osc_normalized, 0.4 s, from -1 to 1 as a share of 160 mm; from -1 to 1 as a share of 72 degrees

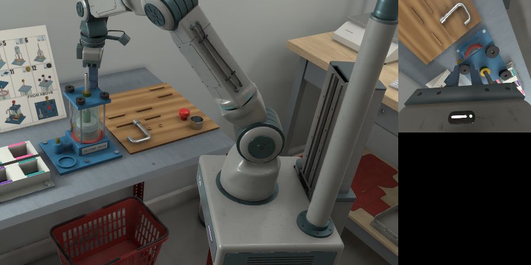R 469 -330 1048, 0 0 -100, 5 100 0, 24. Base. Camera 406 967 1750, -17 -82 -55, -99 13 12

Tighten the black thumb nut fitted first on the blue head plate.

[0.000, 0.000, 0.000, 0.002, 0.001, -0.002, 0.28, 0.000, 0.000, 0.000]
